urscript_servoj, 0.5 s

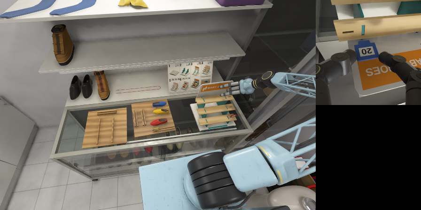R joints 89 66 54 97 -29 31 -122, 612 -500 1155, 49 23 -84, 0 96 26, 37, tips 0 -32 175, 30 95 176, 0 28 178, -30 94 176. Torso joints 817. Base. Head -12 53. Camera 12 187 1960, 59 -12 -80, -20 -98 0
servoj([1.5595, 1.1459, 0.9424, 1.6866, -0.5079, 0.5479, -2.1290])
rq_move(194)
set_thumb([0.000, -0.032, 0.175])
set_index([0.030, 0.095, 0.176])
set_middle([0.000, 0.028, 0.178])
set_ring([-0.030, 0.094, 0.176])
set_torso([0.817])
set_base([0.000, 0.000, 0.0000])
set_head([-0.2051, 0.9301])

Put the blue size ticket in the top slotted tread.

servoj([1.5343, 1.2129, 0.9230, 1.5994, -0.5220, 0.5631, -2.1621])
rq_move(218)
set_thumb([0.000, -0.026, 0.174])
set_middle([0.000, 0.018, 0.175])
